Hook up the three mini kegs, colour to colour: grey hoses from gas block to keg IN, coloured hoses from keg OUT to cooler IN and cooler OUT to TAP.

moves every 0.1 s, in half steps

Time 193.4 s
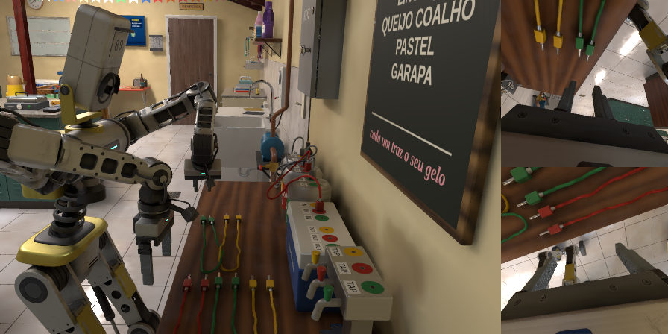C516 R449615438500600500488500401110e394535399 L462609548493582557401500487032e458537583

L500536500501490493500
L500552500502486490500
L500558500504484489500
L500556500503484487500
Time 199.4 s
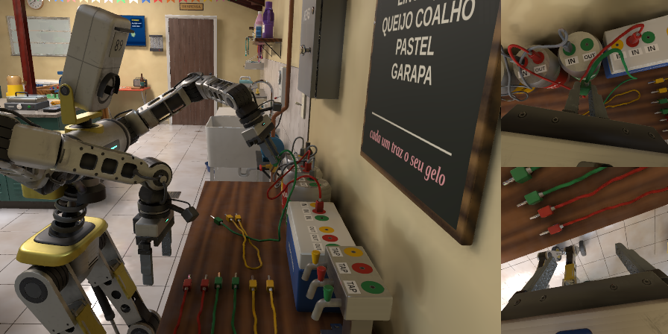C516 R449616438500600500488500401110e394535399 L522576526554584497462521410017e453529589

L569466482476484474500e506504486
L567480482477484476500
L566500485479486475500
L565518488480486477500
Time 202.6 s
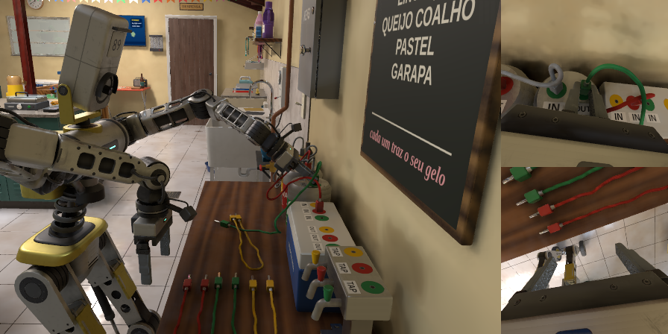C516 R448615438500600500488500401110e395535399 L549589520579560489487500401017e461543581

L502570499502500513500
L500568500503500510500
L500550500502500508500
L500530500500500504500
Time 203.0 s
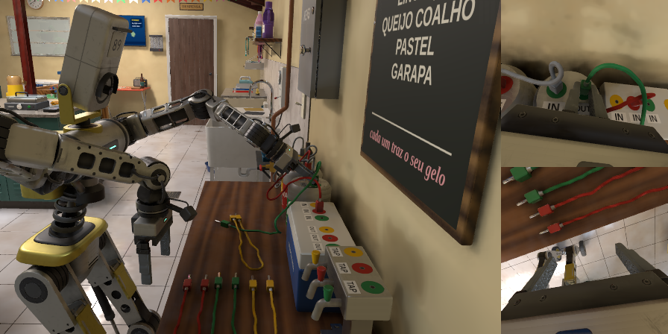C516 R448615438500600500488500401110e395535399 L549589520580559489487500401017e461543581

L502510499500502500500
L502494499500502496500
L502490499
L502488499
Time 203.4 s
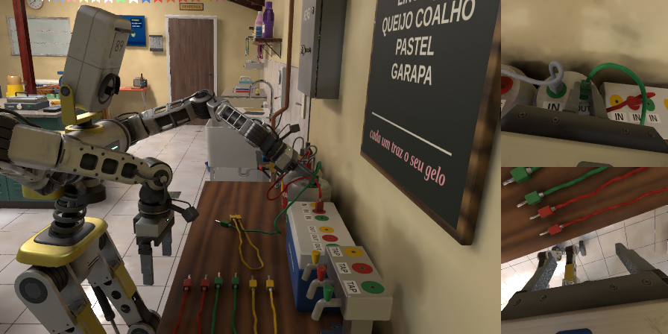C516 R449616438500600500488500401110e394535399 L549589520581558489486500401017e461543582

Le497490499
hold
hold
hold
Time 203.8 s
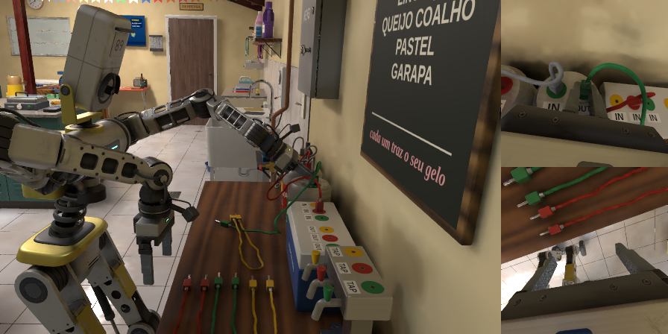C516 R449615438500600500488500401110e394535399 L549589520580558489486500401017e461542582

L498498501500500500500
hold
hold
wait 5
L500500500500500500515
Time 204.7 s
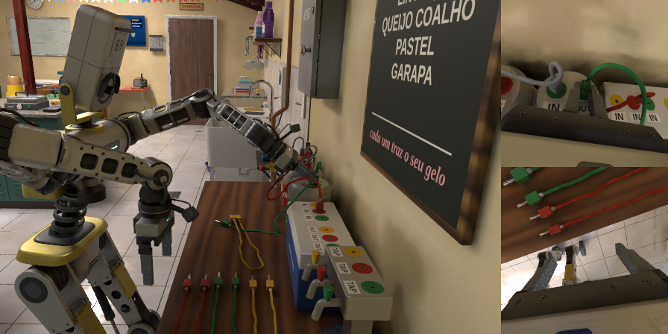C516 R449615438500600500488500401110e395534399 L549589520580559489486500401017e461542582

hold
hold
hold
L496500500
L486490503498500496500
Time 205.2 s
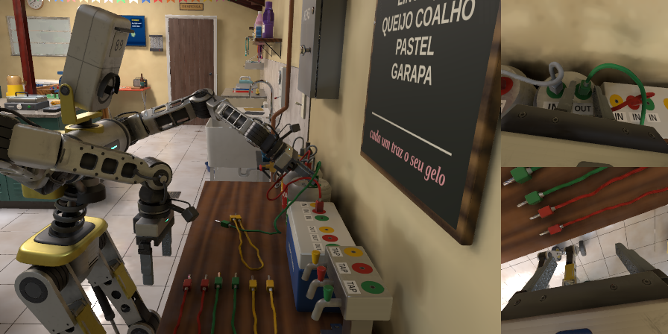C516 R449615438500600500488500401110e395534399 L548589520580559489486500401032e461542582

L473480504501500497500
L453480505506504504500
L439486508512508512500
L437498513518512518500e482470522
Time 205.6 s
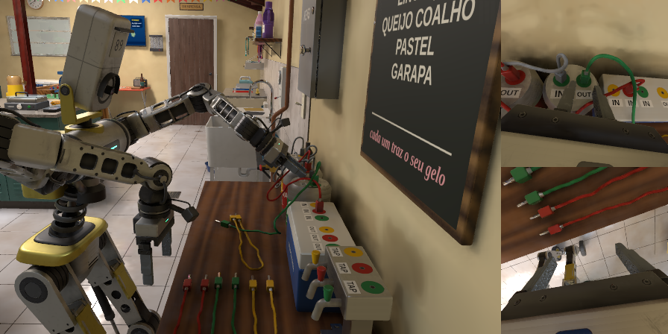C516 R449615438500600500488500401110e395534399 L539585522578561489483504402032e458537588

L442510518522516522500e483474520
L445520520523516524500
L449528523523516524500
L449530523523516524500
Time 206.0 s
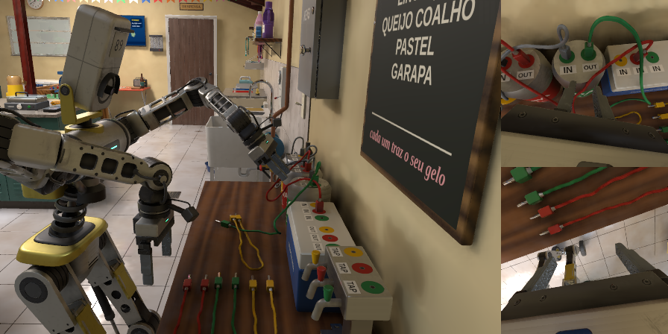C516 R449615438500600500488500401110e395535399 L526589526565575492469517406032e455533592

L448530526525516523500
L448528526525518523500
L448528526524518526500e496494504
L450526525524516526500
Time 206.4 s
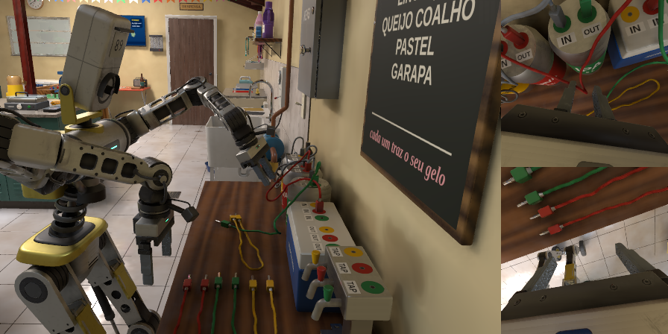C516 R449615438500600500488500401110e395534399 L515596532550587499453526416032e454533594

L448526526525516523500
L449528527525516523500
L449528527523516524500
L449526527523516524500
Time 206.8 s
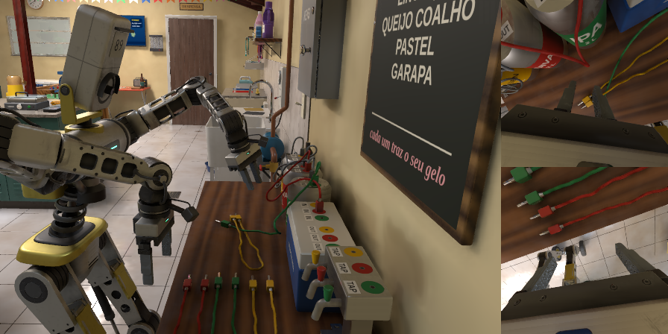C516 R449615438500600500488500401110e395534399 L503602538534594511438531428032e454533595

L449524527525516523500e501496493
L449524527525516523500e502496490
L449524527525516523500e504502489
L452526526523518524500e505506488
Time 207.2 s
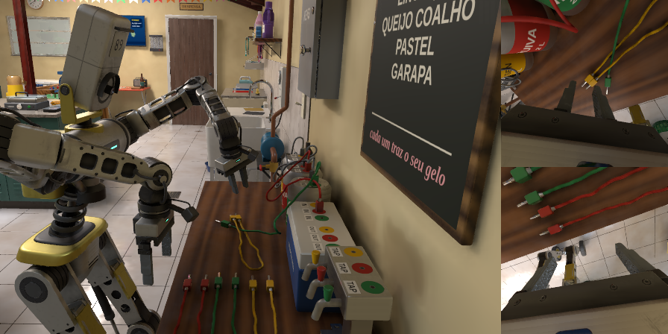C516 R449616438500600500488500401110e395534399 L492607544519595525424530443032e454533593

L459528525523518524500
L468532520525516523500
L479538517525516523500
L493542512523516524500
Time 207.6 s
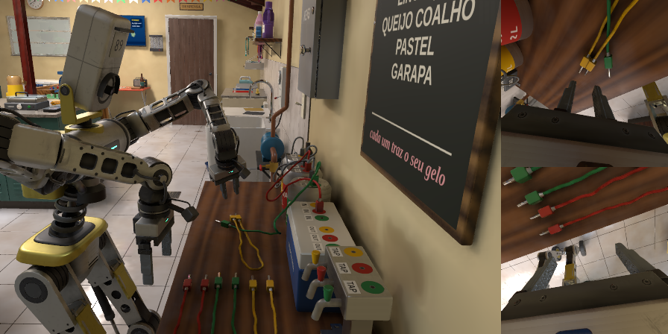C516 R449615438500600500488500401110e394535399 L484614549506591541412524459032e457536588

L501544511523516524500
L508542507521514521500
L511538504517512516500
L508526503512510512500
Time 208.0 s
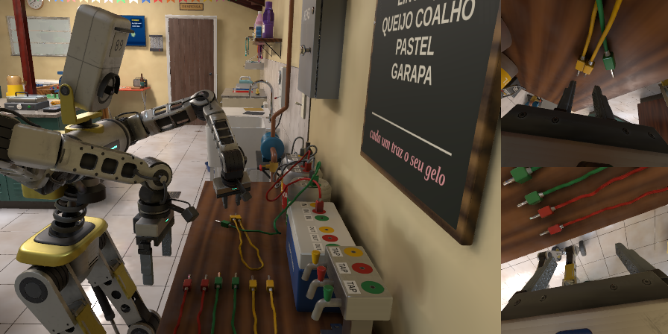C516 R449615438500600500488500401110e394535399 L486623550497584555405514472032e462544579

L504516503508506507500
hold
hold
hold
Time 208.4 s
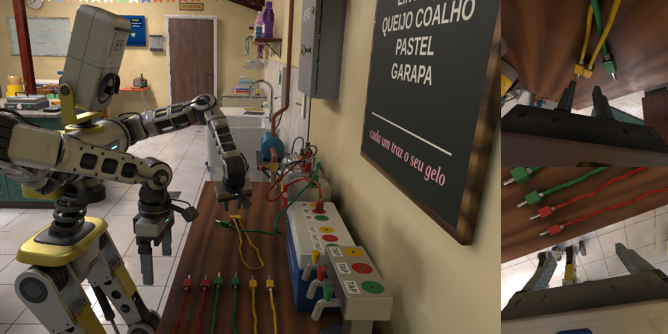C516 R449615438500600500488500401110e395535399 L486625551496581558404512475032e463547577

L502500499
hold
L500500500
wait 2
L496502506496500502500
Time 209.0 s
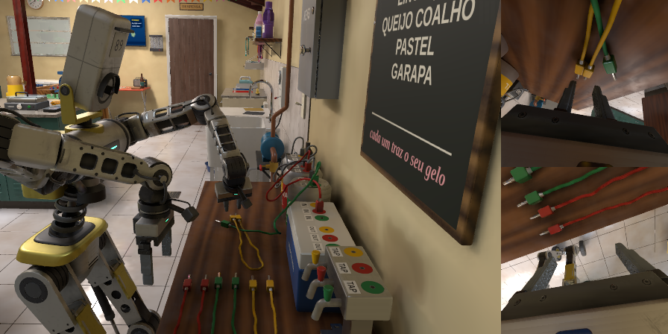C516 R449615438500600500488500401110e395535399 L486625551496581558404512475032e463547577

L492506515493502504503e497494521
L485514528488502508500e494494543
L478520533483502511500
L479528530483502511500e495520563
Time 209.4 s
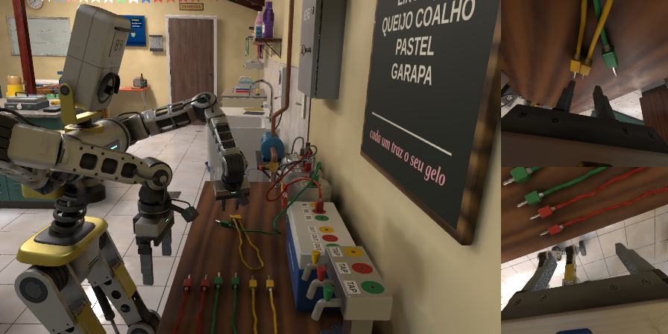C516 R449615438500600500488500401110e395534399 L483628556492586550403505476035e462546586

L485534523486502507500e499536552
L493536512
L500530504
L512516501
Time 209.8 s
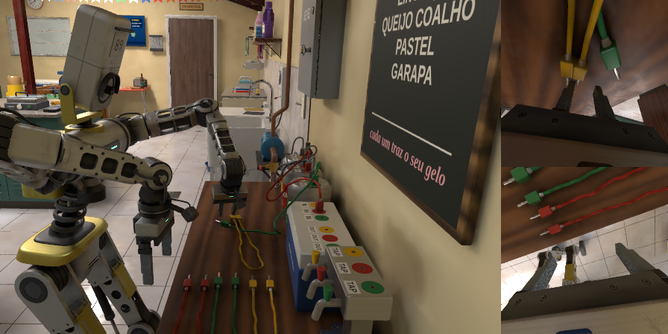C516 R449615438500600500488500401110e395534399 L481636559490589545403500477035e462552593

L521504501
L524500499
L522500496
L512500483
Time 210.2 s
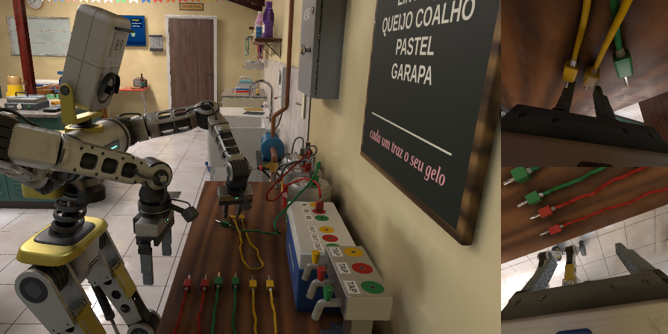C516 R449615438500600500488500401110e395534399 L486636559489589545403500477035e462554591

L501500470500500500497
L498500468
L497502472
L499502476
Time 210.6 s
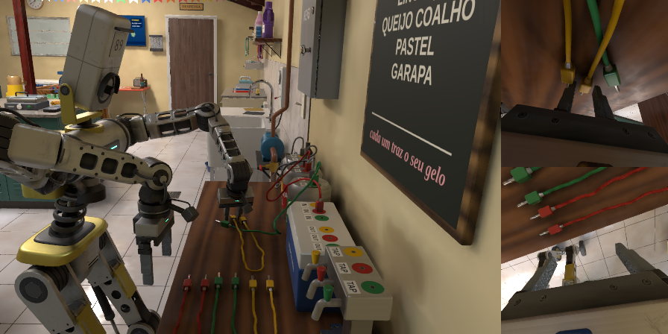C516 R449615438500600500488500401110e395534399 L486636553490589545403500477032e464555586

L502502481
L504502489
hold
L500500500
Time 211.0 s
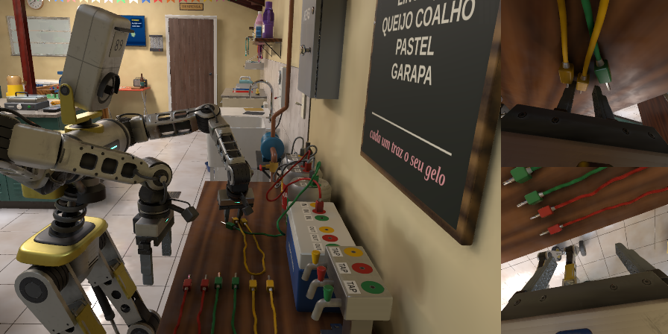C516 R449615438500600500488500401110e395534399 L486636550490589545403500477032e464555584

L500500500500500500468
hold
hold
hold
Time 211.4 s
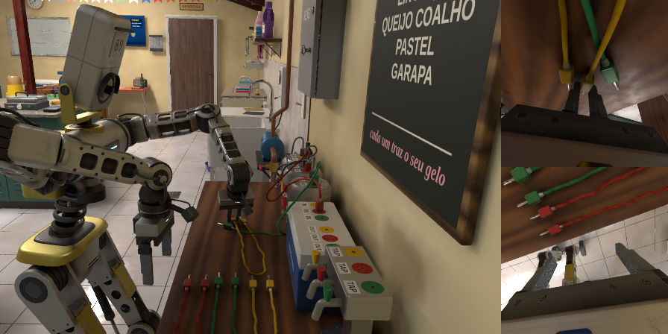C516 R449615438500600500488500401110e395534399 L486636550490589545403501477017e464555584

hold
hold
hold
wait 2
L500500500500500500510
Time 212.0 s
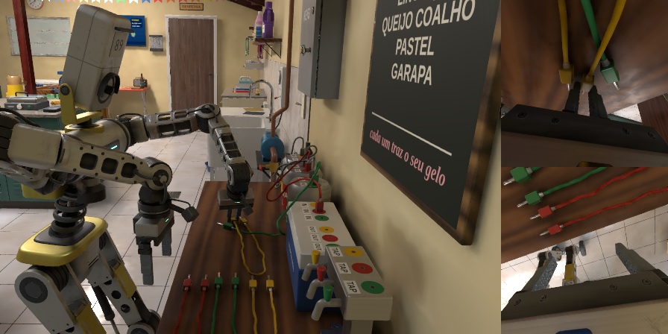C516 R449615438500600500488500401110e395534399 L486636550490589545403500477020e464555584

L500500500500500500507
hold
hold
hold
L499498498
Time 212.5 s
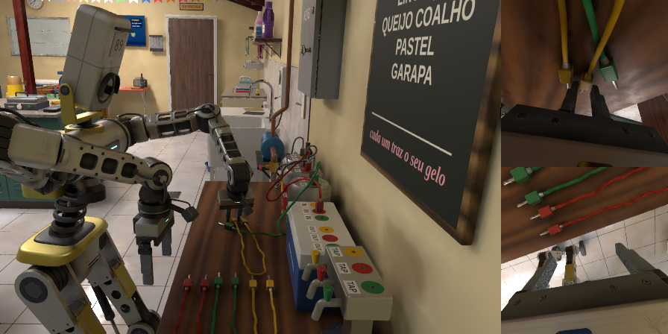C516 R449615438500600500488500401110e395534399 L486636550490589545403500477024e464555584

L499496494
L504496485
L505498479
L504500480
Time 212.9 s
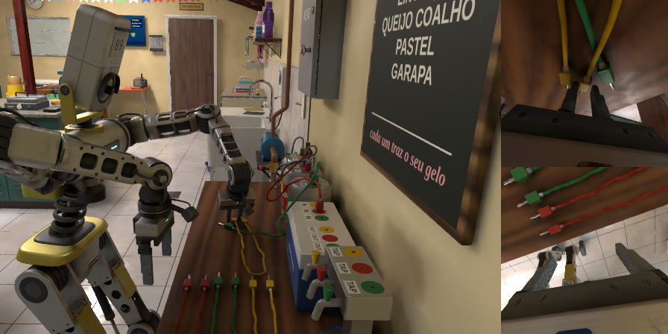C516 R449615438500600500488500401110e395534399 L487635547490589545403500477024e464556581

L504500485
L502500490
hold
hold
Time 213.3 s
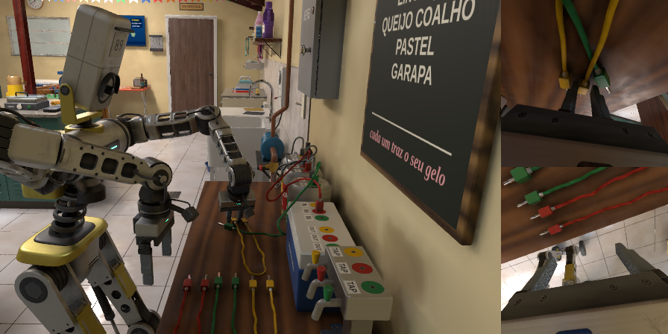C516 R449615438500600500488500401110e395534399 L487635545490589545403500477024e465556579

L501500502500500500476
hold
hold
hold
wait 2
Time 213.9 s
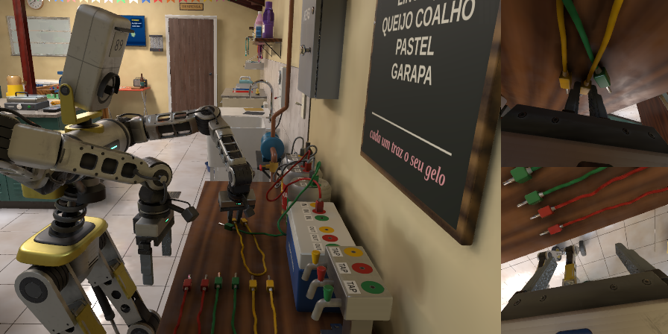C516 R449615438500600500488500401110e395534399 L487635545489589545403500477017e465556579

L500488500e497486499
L499474498
L494458492496496496500
L491448482490490489500
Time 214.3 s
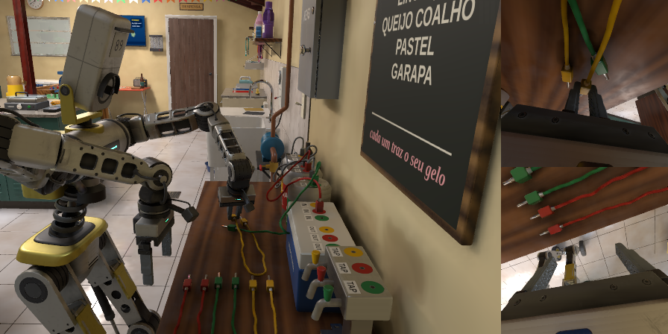C516 R449616438500600500488500401110e394535399 L487630544490589544403502475017e464552580

L498446465483486484500
L510448448481482480500
L520454437480482478500e493470486
L527458429480482477500
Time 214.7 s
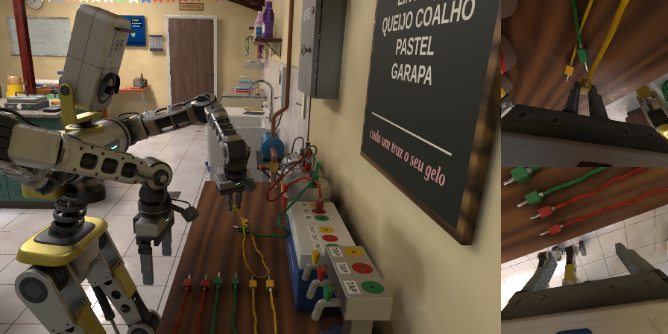C516 R449615438500600500488500401110e395534399 L489619534499595531408511463017e462545581

L529458428480480477500
L532458429478480478500
L532458429478482478500
L532458429480482477500e492480466
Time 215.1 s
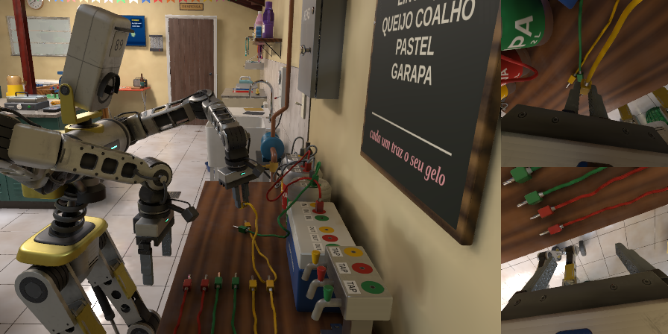C516 R449615438500600500488500401110e395534399 L495609518513598516417519447017e461542575

L532458429480482477500
L532456429480482477500
L532456429480482477500
L530458430478482478500
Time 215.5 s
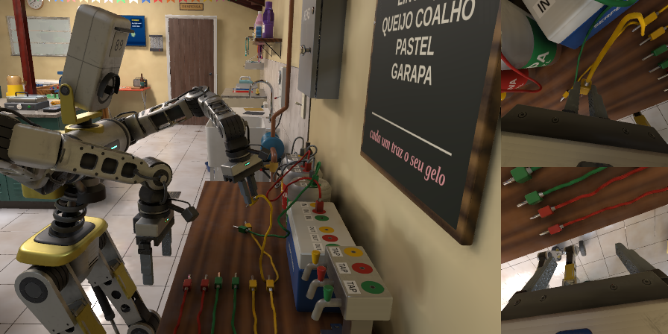C516 R449615438500600500488500401110e395534399 L502599502528596504430524433017e459538566

L532456429478482478500e488486457
L533454432480480477500e483486452
L535456436480480477500e484492454
L539462443480482477500
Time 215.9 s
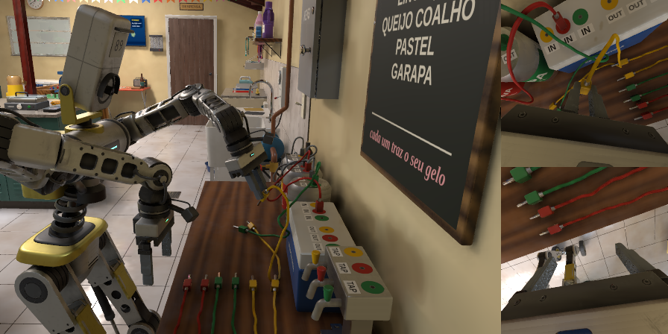C516 R449616438500600500488500401110e395535399 L510590487545589495445522419017e456536556

L552468461480482477500
L565478477480482477500
L576486496480482477500
L581492511480482477500
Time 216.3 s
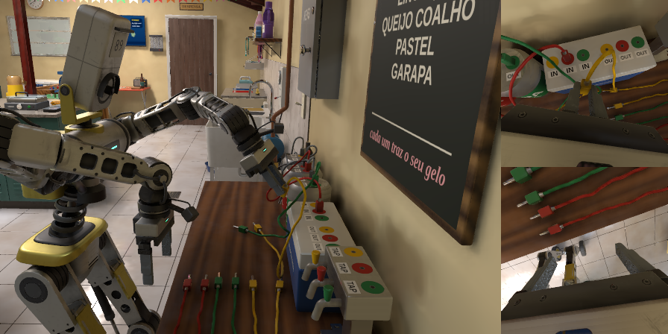C516 R449615438500600500488500401110e395535399 L524584481561579489461518409017e456539550

L575498525480482477500e508506516
L565502537480482478500e508500525
L553504545481484480500
L545508547485486483500
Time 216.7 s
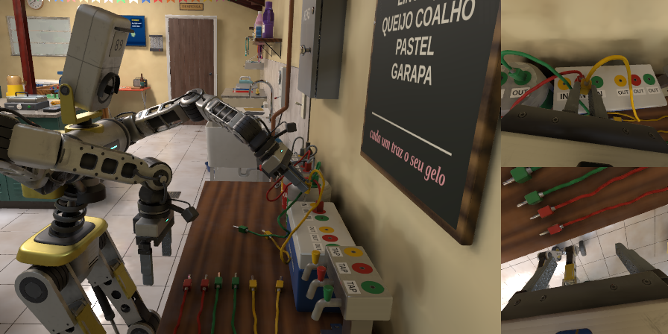C516 R449616438500600500488500401110e395534399 L538585489574566487476509403017e458540555

L541506547486486485500
L536506540487488487500
L526504530490492489500
L516502519495494494500
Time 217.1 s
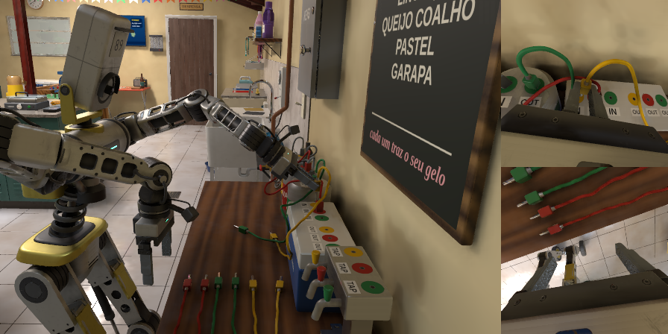C516 R449615438500600500488500401110e395534399 L546586497581557488484501401017e460541561

L508500512498496496500
hold
hold
hold
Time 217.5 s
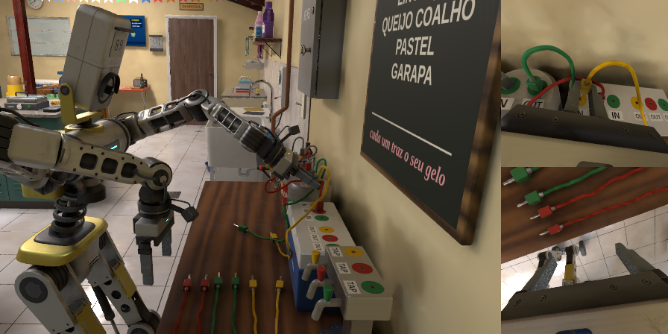C516 R449615438500600500488500401110e395534399 L547586498582555489486500401017e460541562

hold
hold
hold
hold
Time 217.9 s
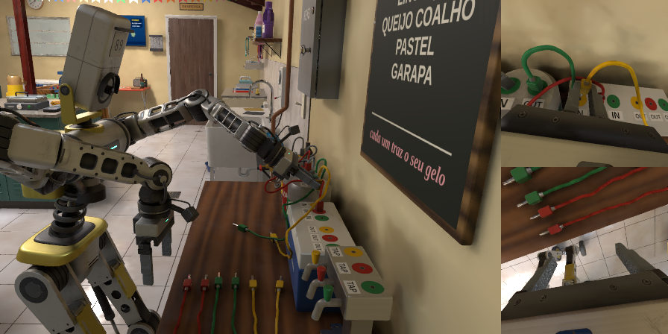C516 R449615438500600500488500401110e395534399 L547586498582555489486500401017e460541562

hold
hold
hold
hold
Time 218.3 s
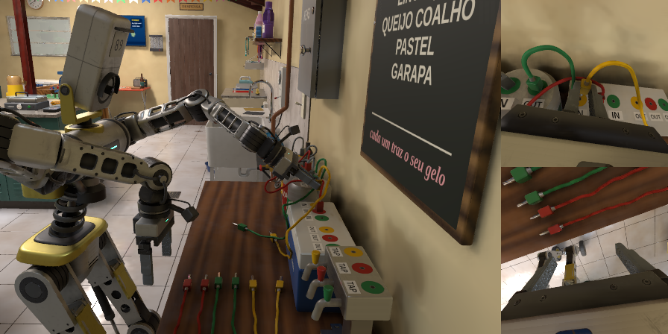C516 R449615438500600500488500401110e395534399 L547586498582556489486500401017e460541562

hold
hold
hold
hold
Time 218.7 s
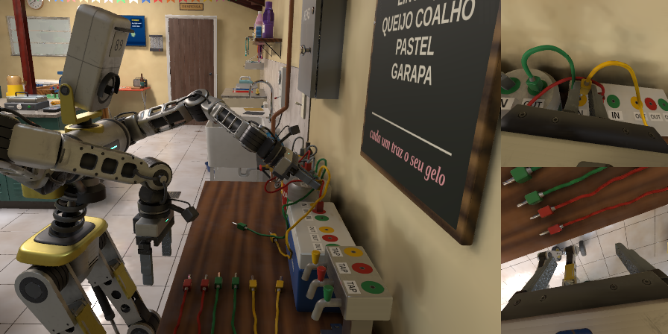C516 R449615438500600500488500401110e395534399 L547586498582555489486500401017e460541562

hold
hold
hold
hold
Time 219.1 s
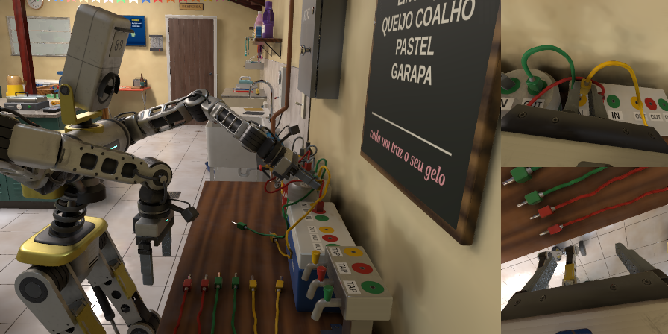C516 R449615438500600500488500401110e395534399 L547586498582555489486500401017e460541562

L497506504499500503500
L496514504500500504500
L497518504500500504500e499500498
L498518501
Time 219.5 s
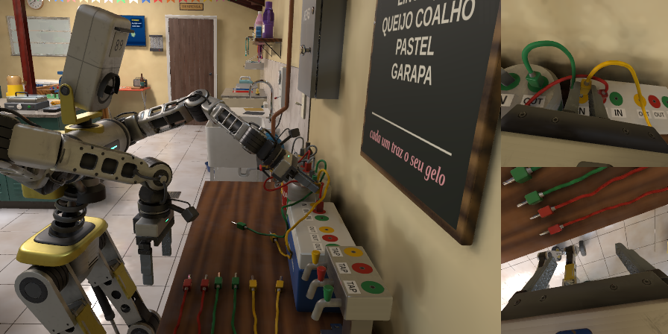C516 R449616438500600500488500401110e395535399 L546589499581558489486500401017e460541562

L499516498
L502516499
L506512499
L511512499
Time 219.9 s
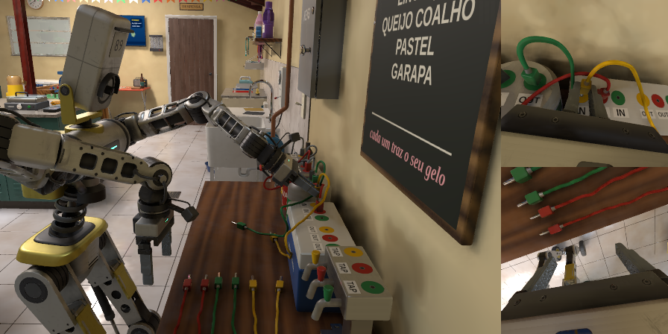C516 R449615438500600500488500401110e394535399 L547592499581558489486500401017e460543562

L506514499501500502500
L503520501501500502500
L500528500
L500536500500500504500
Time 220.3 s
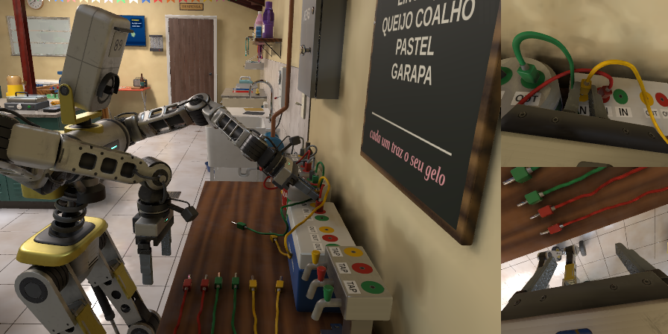C516 R449615438500600500488500401110e394535399 L547594499581558489486500401017e461545561

L500542500502500508500
L498546501500500509500
L497556499501500511500
L497564499503500514500
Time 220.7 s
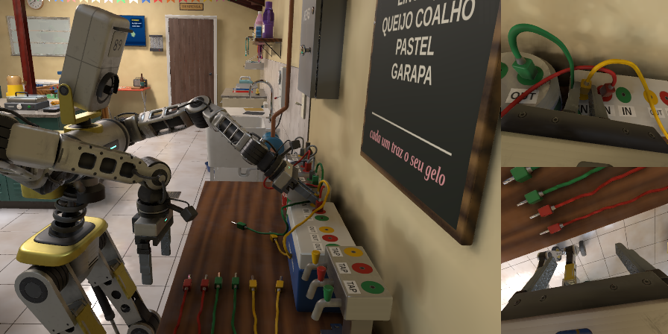C516 R449615438500600500488500401110e395535399 L547597499580559489486500401017e461547561

L497566499503500514500
L497570499
L496572500502500513500
L495568498501500511500
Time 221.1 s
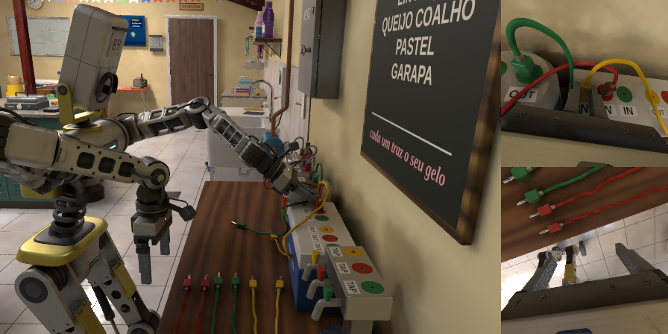C516 R448615438500600500488500401110e395534399 L546598499582557489486500401017e462548561

L497552499500500509500
L497532499501500506500e505516506
L498512501500500500500e504506509
L500494500498500496500e499494507
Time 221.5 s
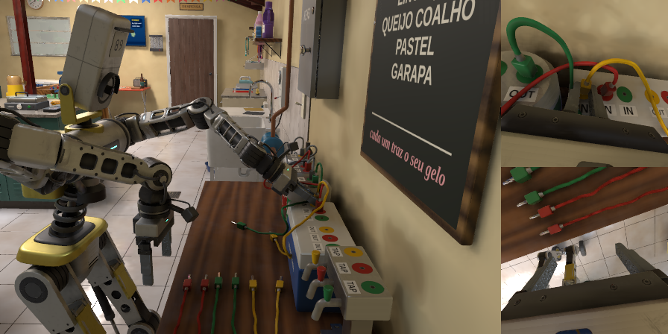C516 R449616438500600500488500401110e395534399 L546598499582556489486500401017e462548562

L500492500
L500490500
hold
hold
hold
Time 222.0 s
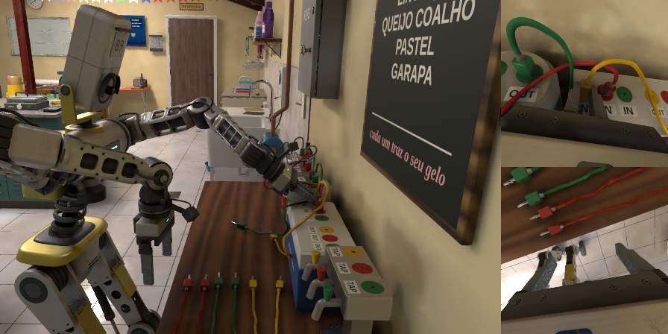C516 R449615438500600500488500401110e394534399 L546597499582556489486500401017e462547562

L498498501500500500500
hold
hold
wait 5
L500500500500500500521
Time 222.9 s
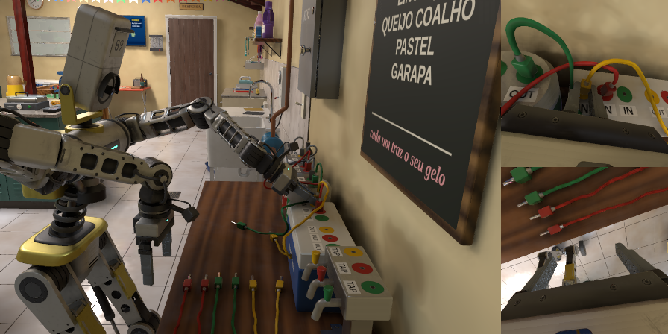C516 R449615438500600500488500401110e395534399 L546597499582556489486500401017e462547562

hold
L498500501
hold
L498502501
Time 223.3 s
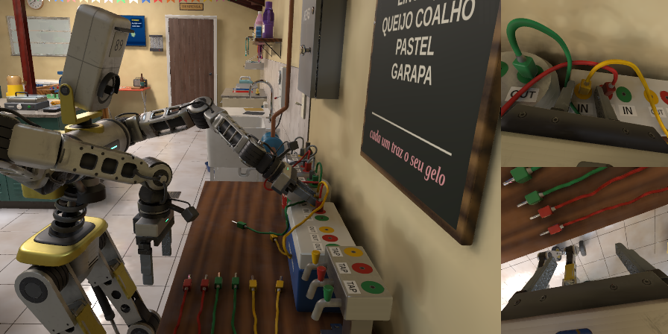C516 R449615438500600500488500401110e395534399 L546597499582556489486500401038e462547562

L490494503499500498500
L476486505
L454482507502502504500
L437480509505504511500
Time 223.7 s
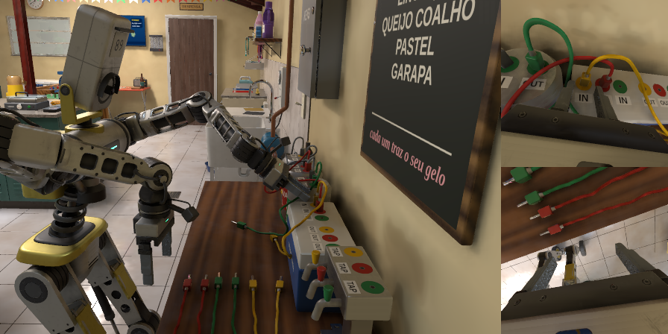C516 R449616438500600500488500401110e395534399 L539594500581557488485501401038e461543566

L430486512510504520500e486458525
L427494516515506526500e485462523
L430504526517508530500e488472530
L435512536516510532500e492482538
